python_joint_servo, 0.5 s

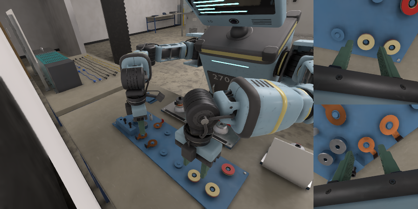R joints 126 17 -94 65 -84 92 -101, 622 -113 942, -1 -1 -100, 52 86 -1, 48. L joints 127 20 -95 65 98 -91 44, 628 144 939, -1 0 -100, 1 100 0, 48. Torso joints 373. Base. Camera 882 293 1347, -55 -64 -54, -72 69 -7
right.servo_j([2.203, 0.292, -1.633, 1.132, -1.460, 1.604, -1.763])
right.gripper.move(0.048)
left.servo_j([2.213, 0.354, -1.661, 1.141, 1.703, -1.585, 0.768])
left.gripper.move(0.048)
torso.move(0.373)
base.move(0.000, 0.000, 0.000)

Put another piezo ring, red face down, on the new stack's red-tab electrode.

right.servo_j([2.154, 0.294, -1.650, 1.140, -1.490, 1.555, -1.759])
left.servo_j([2.164, 0.360, -1.668, 1.151, 1.671, -1.544, 0.772])
